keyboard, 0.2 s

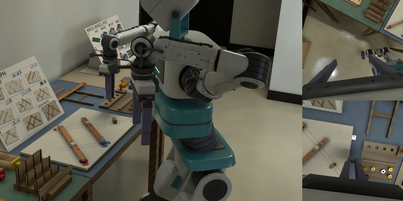R -161 846 2038, 0 100 1, 37 -1 93, 17. L -8 622 1247, 0 100 0, -21 0 98, 128. Base. Camera 942, 1 39 92, 100 -4 0

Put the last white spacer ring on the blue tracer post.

R> a11 s53 x17
